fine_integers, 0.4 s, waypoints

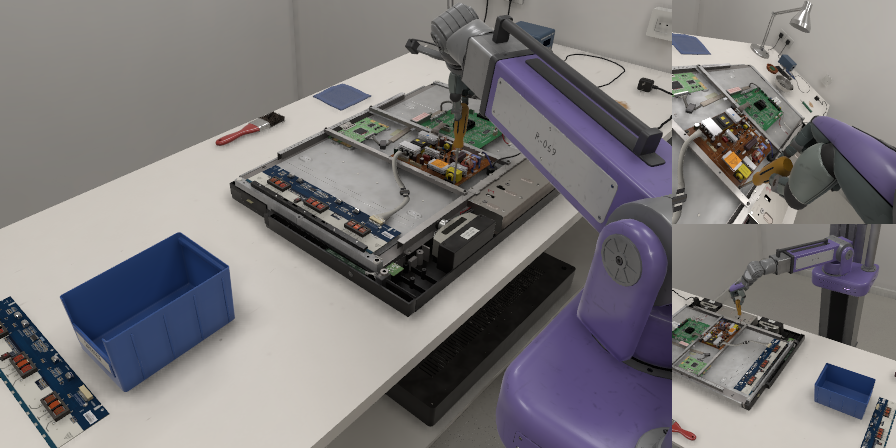R 569 -339 1047, 1 1 -100, 17 -99 0, 2, tips 15 30 121, 16 62 122, 7 32 70, -8 29 64, -17 30 57. Camera -46 626 1596, 57 -56 -59, -71 -70 -2
56883,-33946,104695,-31250,-2701,-182,216,1493,3019,12143,1567,6241,12224,688,3228,6967,-752,2907,6428,-1691,3050,5697

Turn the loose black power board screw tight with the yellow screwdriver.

56904,-34107,104529,-30012,9155,-108,0,1911,6205,10552,2176,3170,11013,679,3217,7025,-783,2918,6309,-1606,3062,5748
